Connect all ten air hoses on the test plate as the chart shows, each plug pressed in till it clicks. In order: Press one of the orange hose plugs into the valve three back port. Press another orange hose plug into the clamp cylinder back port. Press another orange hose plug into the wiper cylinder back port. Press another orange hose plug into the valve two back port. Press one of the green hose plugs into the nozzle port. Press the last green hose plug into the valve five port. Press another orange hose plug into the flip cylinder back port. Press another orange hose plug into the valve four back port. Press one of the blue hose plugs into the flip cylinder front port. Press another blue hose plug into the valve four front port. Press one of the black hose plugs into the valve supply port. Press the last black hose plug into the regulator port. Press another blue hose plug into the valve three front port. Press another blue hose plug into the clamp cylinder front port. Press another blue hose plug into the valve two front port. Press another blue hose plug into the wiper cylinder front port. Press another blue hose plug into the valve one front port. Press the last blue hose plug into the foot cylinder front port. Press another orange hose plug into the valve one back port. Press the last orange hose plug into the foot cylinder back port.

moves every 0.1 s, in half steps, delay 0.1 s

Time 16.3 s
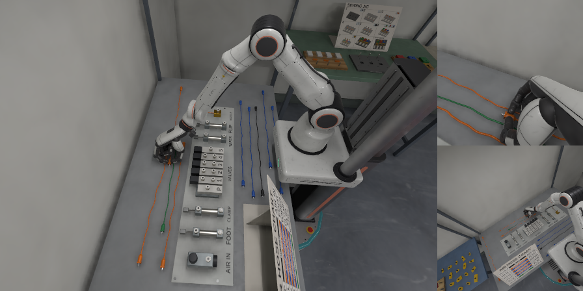C554 R454725389500591459400500500000t526550654i527578656m509562590r486559580l469559573e541581410

R508438498496498500500
R526426497488496491500
R546436496483492483500
R556452494481490475500
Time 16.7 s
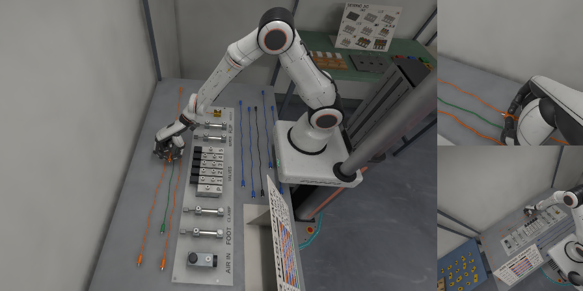C554 R458713388504589455400504498000t525551654i526578656m509563590r485560580l469559573e549573411

R560462495483490469500
R566466493490488464500
R568468493496488460500
R568470491506486454500
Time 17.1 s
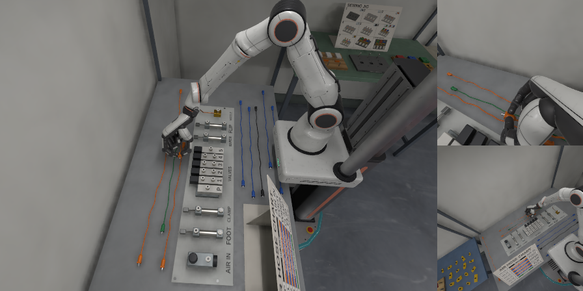C554 R473704386527581447404525490000t525551654i526578656m509563590r485560580l469559573e554569411

R566472491514486453500
R566474491526486453500
R564474491536486458500
R558476491544488462500
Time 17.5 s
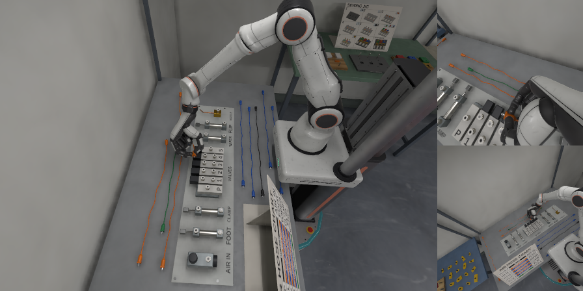C554 R489698385556573461418556489000t525551654i526578656m509563590r485560580l469559573e557566405

R552478490552488466500
R547480488559488473500
R539482488563488481500
R529488489564488491500
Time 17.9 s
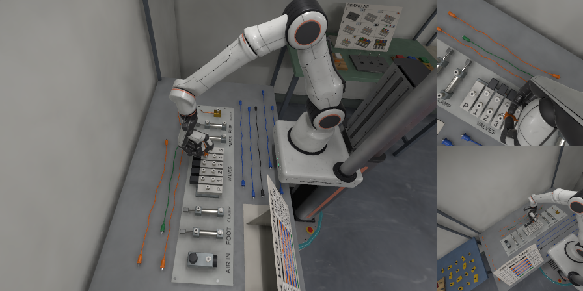C554 R500694384573568492433573510000t525551654i526578656m509563590r485560580l469559573e559564394

R519492489564488499500
R510492490564488507500
R504494492561488515500
R500498494561486521500
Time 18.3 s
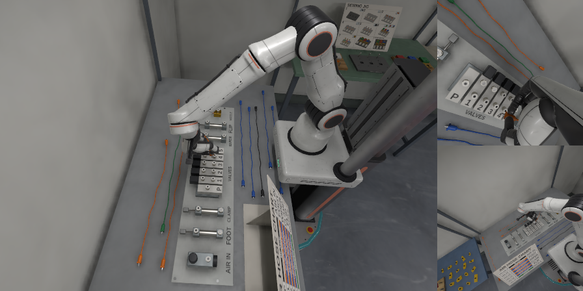C554 R504692384571565528430560538000t525551654i526578656m509563590r485560580l469559573e560565381

R498500494557484525500
R494500494553480530500
R490502496549478534500
R484506495543478534500
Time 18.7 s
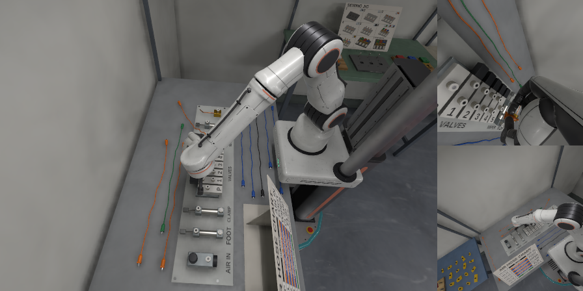C554 R501691384553560560416526548000t525551654i526578656m509563590r485560580l469559573e560569369

R480516495537478534500
R482528497525484525500
R492542500513492513500
R498540502
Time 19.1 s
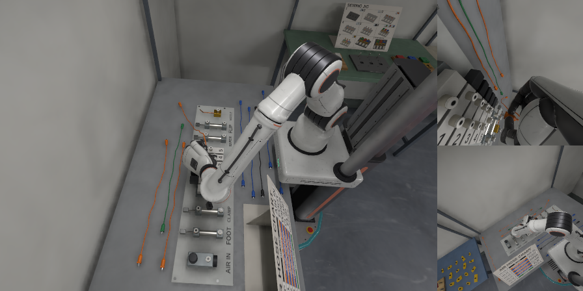C554 R496696384532553578408497540000t525551654i526578656m509563590r485560580l469559573e557577359

R502522504500498500500
R502504502
hold
hold
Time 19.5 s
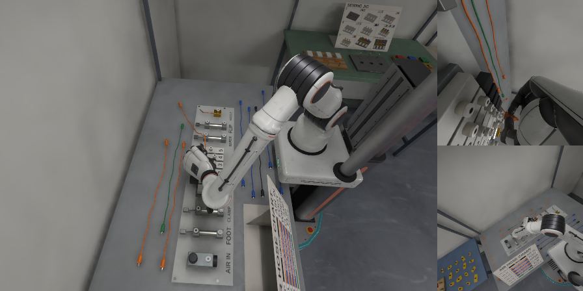C554 R496700384531553579408496539000t525551654i526578656m509563590r485560580l469559573e555579358

hold
R500504502506500498500
R500512500514500497500
R500514500516500495500
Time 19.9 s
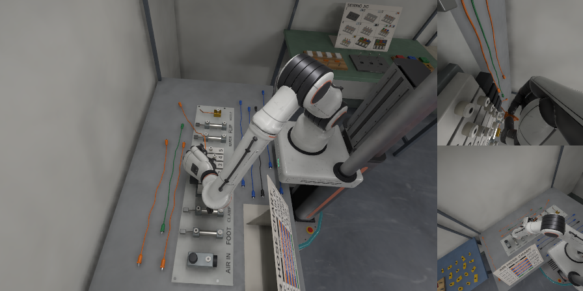C554 R496701384532550581408496539000t525551654i526578656m509563590r485560580l469559573e553582356

R500514500514500495500
R500512500508500496500
R502510502
R504510502
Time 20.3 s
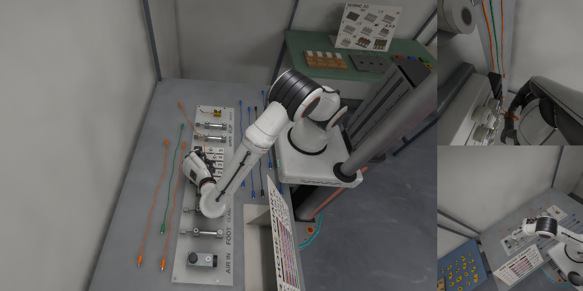C554 R496703384533542584408496539000t525551654i526578656m509563590r485560580l469559573e550587353

R504510502
R502508502
hold
hold
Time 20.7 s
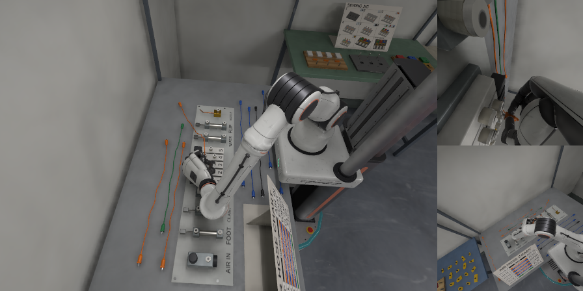C554 R496705384533542584408496538000t523551654i526578657m509563590r485560580l469559573e550588353

hold
R502504502502500502500t504521490i504480488m500501500r500501499
R502508500502500506500t505524488i505477486
R502512500t505525487i505476485m500501499
R504516502
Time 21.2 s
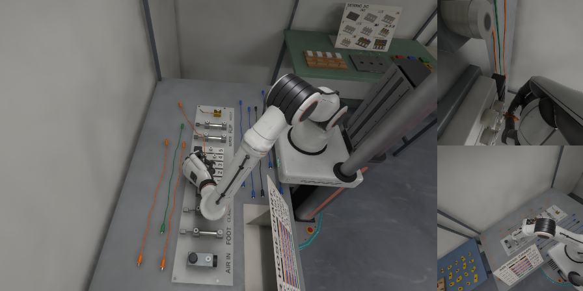C554 R496705383532542585408493538000t522552654i526579657m509564590r486561580l469559572e550589352

R502520504
R504520504t506524487
R502514504
R502514504
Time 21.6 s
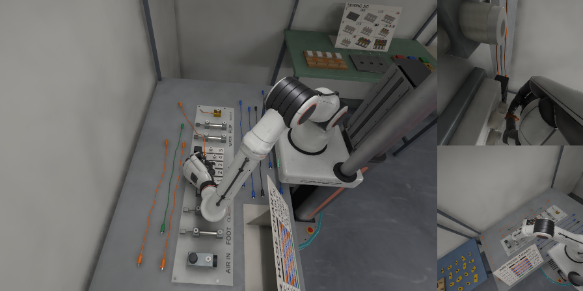C554 R496707383532543585408492538000t520552654i526579658m509564589r486561580l469559572e549590351

hold
hold
R504500504502500498500t504512494i503486492
R502490504t501500500i500499500
R502488502t499499500i499501500
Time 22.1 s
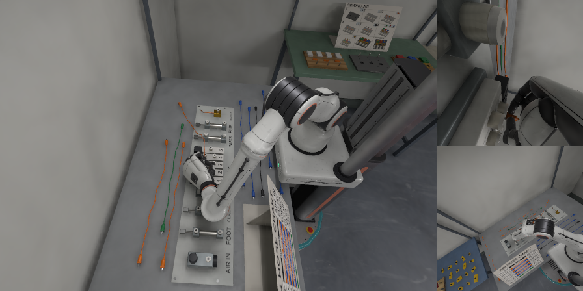C554 R496707383532542585408493538000t522552654i526579658m509564589r486561580l469559572e550590352

R500486496t498498500i499502500
R497482486t499498500i500503500
R493478476t500497500i500503500
R490468466t502493500i499508499m500498507r500497504l500500504
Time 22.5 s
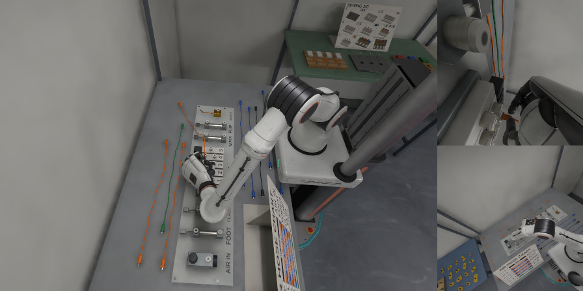C554 R494703380532542585408493538003t520549654i526582658m509564589r486561580l469559572e551589351

R488462461t503496500m500499508r500497509l500499505
R493472476m500499508r500500507l501497508
R498490494t502500501i500501500m499500509r500499504l501498505
Rt501500500m499499508r500500503l500500504
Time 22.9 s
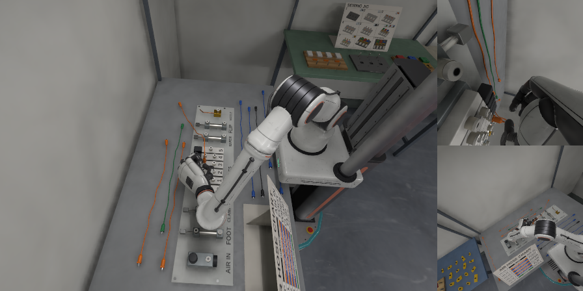C554 R492698374532542585408493538009t523545654i525589657m509563599r486559588l469556580e552588351

Rt501500500m500498505r500500503l500500502
Rm500500503r500500503l500500502
Rr500500503
Rl501499502
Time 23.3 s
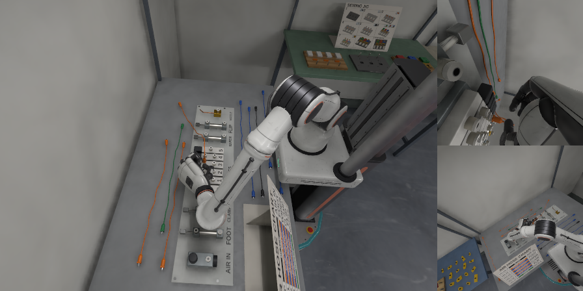C554 R492698374532542585408493538009t524545654i525589657m509562605r486558591l469557583e552588350

R502498504r500499502
Rr500499502
hold
hold
R498472498496502506500t500494500i499505499
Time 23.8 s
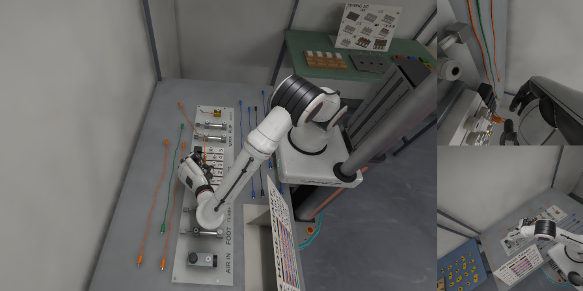C554 R492698375532542585408493538009t524545654i525589657m509562605r486557594l469556584e552588351

R492448496491506514500t500489500i499511499
R478458495483514529500t499489500
R466484499476522541500i499506500
R462498508474528545500
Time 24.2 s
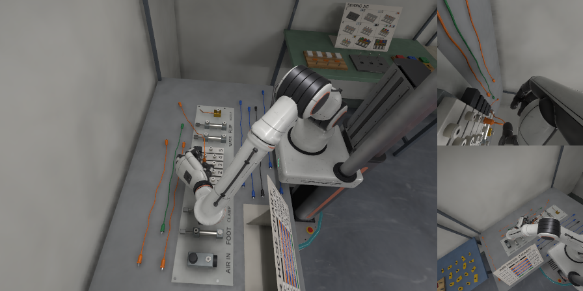C554 R489691373530555578413482547025t524535654i524599656m509562605r486557594l470556584e554582355

R459500520476532547500
R456502534476536547500
R458504544478536545500
R460504554482538543500
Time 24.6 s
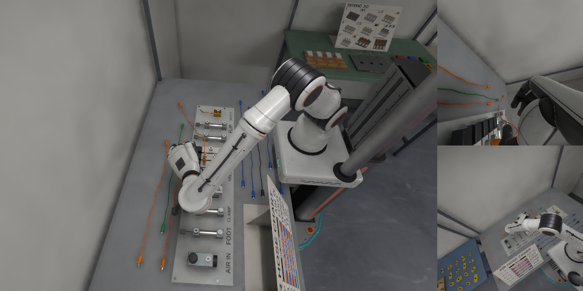C554 R479693377525578558438466571026t523533654i523599656m509562605r486557594l470556584e550582361

R459504564484542543500
R463504576486544543500
R464506586488544544500
R470508593490544542500
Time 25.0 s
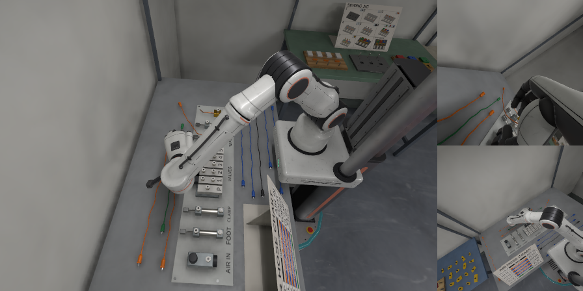C554 R469695392513590541478462590026t523533654i523599656m509562605r486557594l470556584e544583370

R474508599492546540500
R475508609494548538500
R479510617496548538500
R480510625498548538500
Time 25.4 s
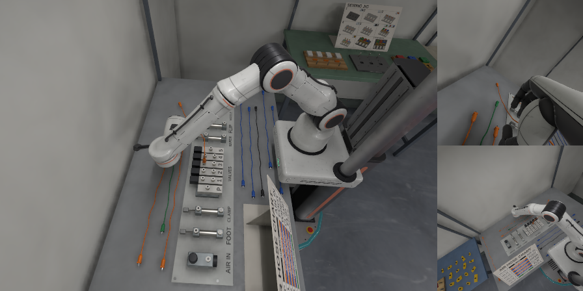C554 R462698414498594534522467592026t523533654i523599656m509562605r486557594l470556584e538585382

R484510625500548534500
R489512624503546532500
R491514624503544530500
R490514626503542530500
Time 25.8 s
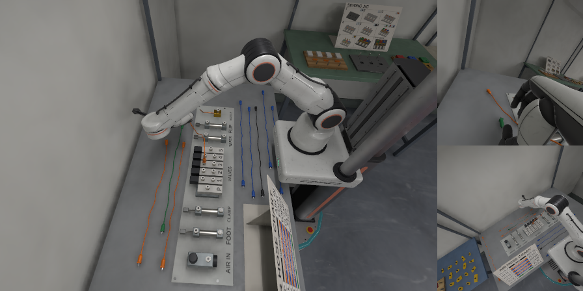C554 R458701442487592537561478576026t523533654i523599656m509562605r486557594l470556584e532591396

R489516624505538528500
R488520626505536526500
R489522622505534526500
R489530608505530522500
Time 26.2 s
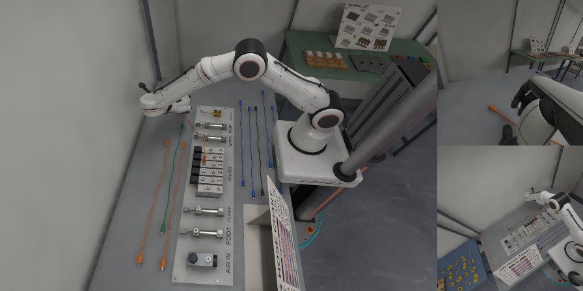C554 R455705470480587544584492553026t523533654i523599656m509562605r486557594l470556584e528600410

R490536586505522518500
R496544548504512510500
R499544516
R500530498502498502500
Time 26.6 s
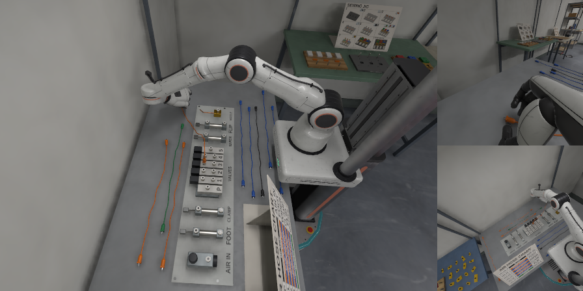C554 R453713486479584549592500540026t523533654i523599656m509562605r486557594l470556584e525611417

hold
hold
hold
hold
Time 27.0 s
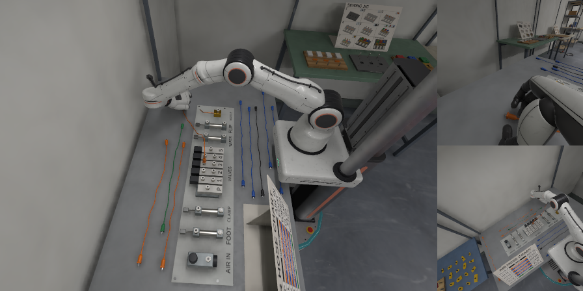C554 R453716485478584550591500541026t523533654i523599656m509562605r486557594l470556584e524611416

hold
R502498498
R502498496
hold
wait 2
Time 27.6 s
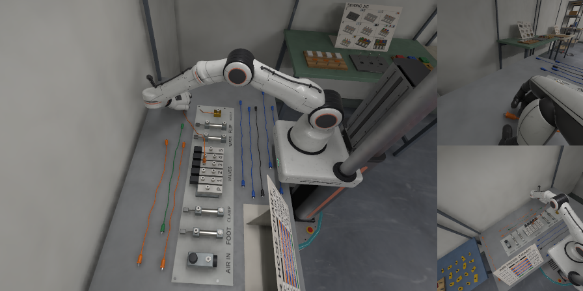C554 R453716485478584550591500541026t523533654i523599656m509562605r486557594l470556584e524611416

R514512507t501507500i500495500
R527524513
R526526511i501495500
R514522507i501495500
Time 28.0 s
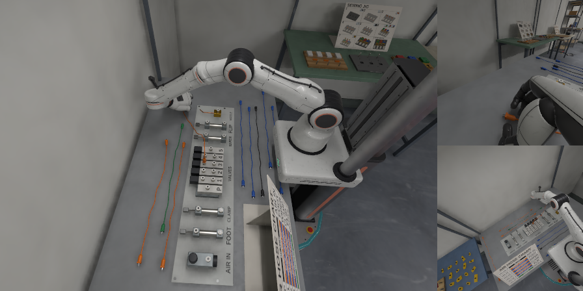C554 R456720487478584550591500541018t524539654i524595656m509562605r486557594l469556584e525611417

R508520502t500501500i500495500
R504518500t500501500i500495500
R502510500t500502500i500495500
R502506500t500503500i500495500
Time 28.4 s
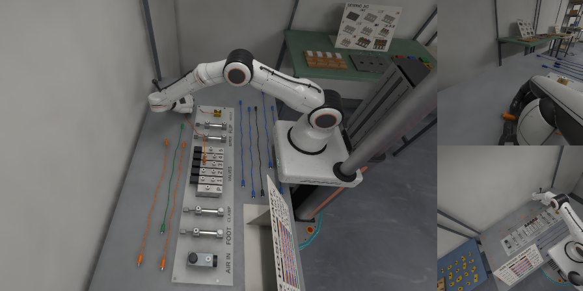C554 R457724487478584550591500541014t524541654i525590657m509562605r486557594l469556584e524613418

R502502500t500503500i500495500
Rt500504500i501495500
Ri501495500
Rt500504500i501495500
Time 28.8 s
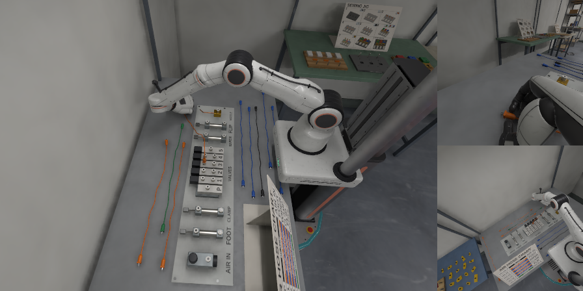C554 R457725487477584550591501541008t525545654i525585657m509562605r486557594l469556584e524613418

Ri500495500
Rt499504500i500495500
Rt499504500i500495500
Rt499499500i500499500
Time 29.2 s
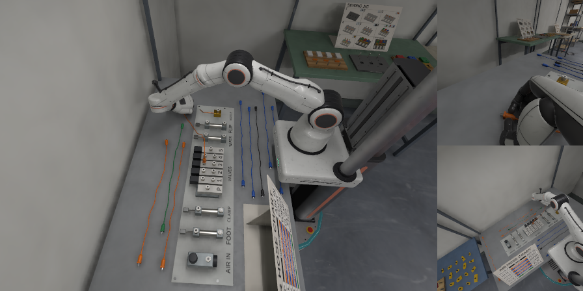C554 R457725487477584550591501541002t525547654i526580657m509562605r486557594l469556584e524613418

Rt500504498i501495497m500500499r500500498l501500499
Rt501510496i502490494m500500495r500500496l501501496
R502496500t502515494i503487492r500500496
R502466498m500500495r500500496l501501496
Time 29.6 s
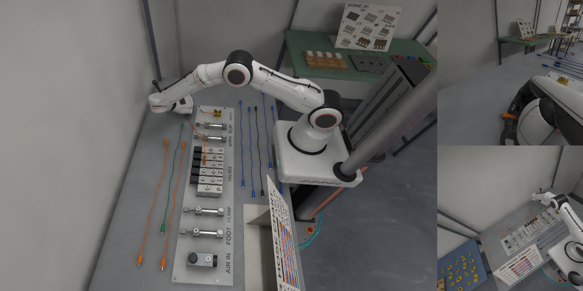C554 R457725487477584550591500541000t525549654i526577656m509562602r486557591l470556582e524613418

R502428496498502500500t501513495i502488494m500500496r500500496l501501497
R505396484494504504500t501514494i501487494m500500496r500500496l501501497
R509384466488508507500m500500496r500501496l500501497
R515390441482510507500t502515493i502487493m500500496r500501496l500500497
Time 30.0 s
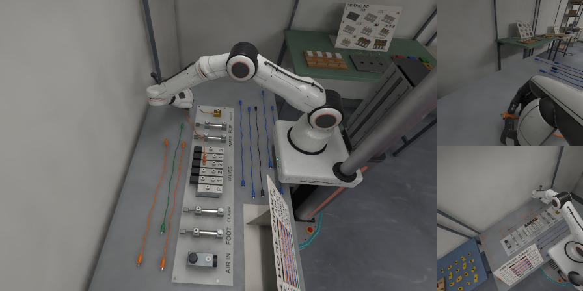C554 R458708484476585547592504539000t524550654i526577656m509562596r486557586l470558578e530598416

R518402419478508505500m500500496r500501496l500501497
R522418403474506503500m500500496r500501496l500501497
R525430391470504501500
R527446385468502499500t503515493m500501497r499502498l500501498
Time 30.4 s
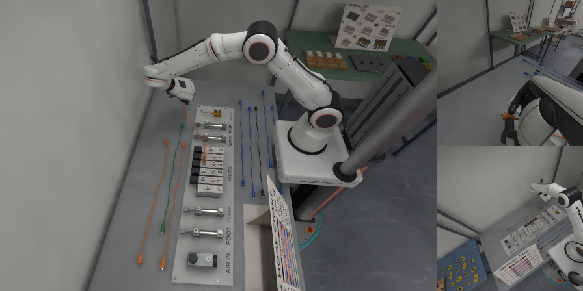C554 R462688465474591534593514533000t524550654i526577656m509562591r486558582l469559574e541581410

R527454377468500497500
R529464377468500497500
R530470375466498497500m500501500r500502499
R529476377464498494500
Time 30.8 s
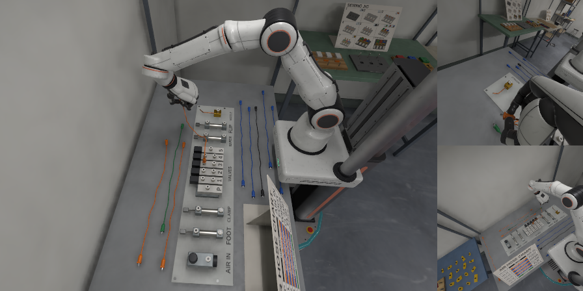C554 R468680438475596512594521529000t524550654i526577656m509563589r486560580l469560572e549572404

R530480375462496492500
R530484371462496490500
R530488371462496490500
R530494375462494490500
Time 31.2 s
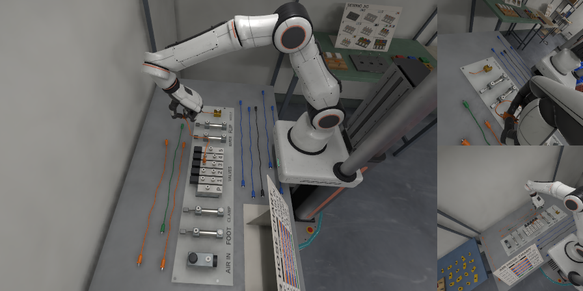C554 R474676409480597487594523526000t524550654i526577656m509564589r486561580l469560572e553568399

R530498375460494488500
R530504373461494486500
R528508373461496486500
R530512373461496484500
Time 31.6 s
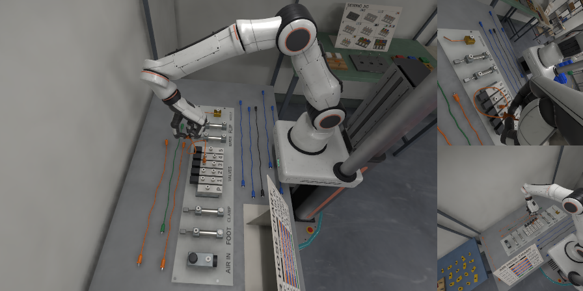C554 R480676380489592461595522523000t524550654i526577656m509564589r486561580l469560572e552569395

R532516373459496482500
R529524377459496480500
R527532381459498478500
R527546383459502476500
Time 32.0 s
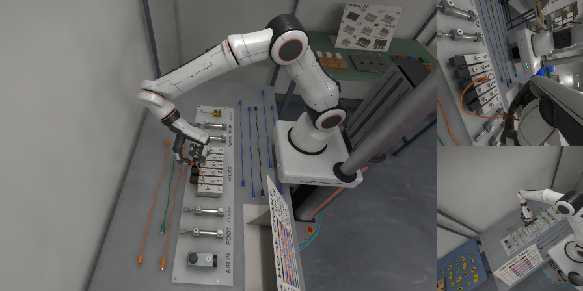C554 R487679351502578437597514521000t524550654i526577656m509564589r486561580l469560572e544577390

R525558393459506474500
R520572419465508474500
R512580450473510479500
R509574476483508487500
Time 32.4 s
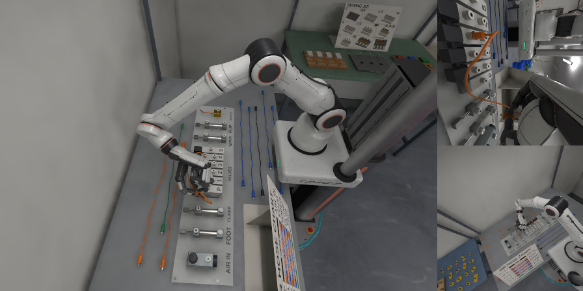C554 R491692330512558420599500515000t524550654i526577656m509564589r486561580l469560572e532593386

R504558494
R504532502496502500500
hold
Rt503513493i502489494
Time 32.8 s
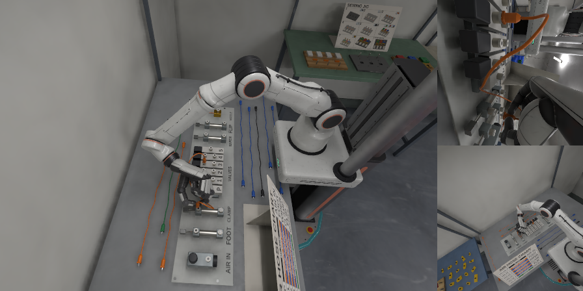C554 R492702328513552416599496513000t524550654i526577656m509564589r486561580l469560572e529599386

Rt503509496i501493497m500501499r499501499
Rt503507497i501495498
Rt502507497
R502498502
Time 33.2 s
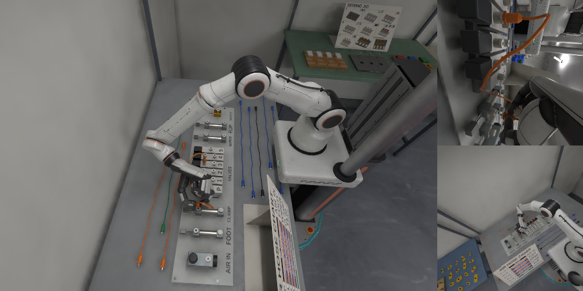C554 R492702328513553416599497513000t526550654i526577657m509565588r485562579l469560572e529599386

R502498504
hold
hold
hold
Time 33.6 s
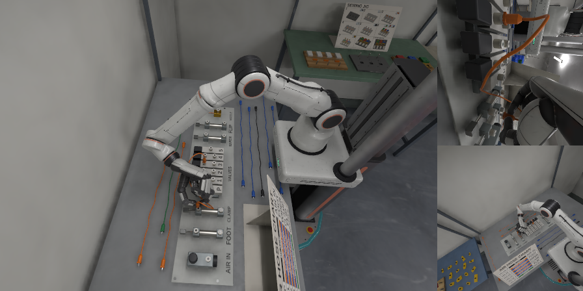C554 R492702328513553416599497513000t526550654i526578657m509565588r485562579l469560572e529599386

R504508502500500502500
R504516502
R504514502
R502510502
R502510502500502502500
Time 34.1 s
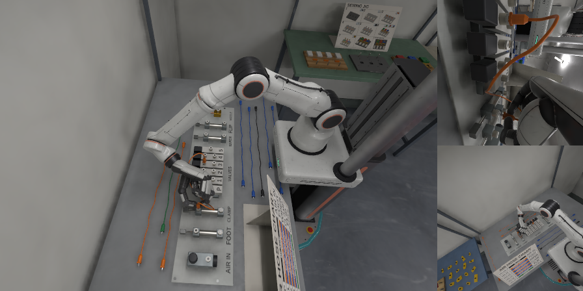C554 R492705328512553416599497513000t526550654i526578657m509565588r485562579l469560572e528600386

R502510502
Rt501510496i501492496m500499501
R502504502t502511495i502490495
Rt502513494i502489494
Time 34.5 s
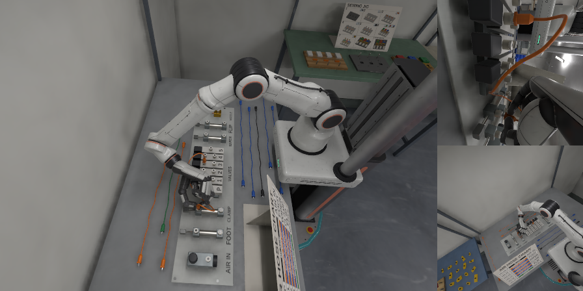C554 R492707328511553416599498512000t525550655i526578657m509564589r485562579l469560572e528600386

Rt502514493i502487493
Rt503518491i503483491r500499500
R502504504500498498500t504525487i505477486
R500508508500498496500t504525486i505476484
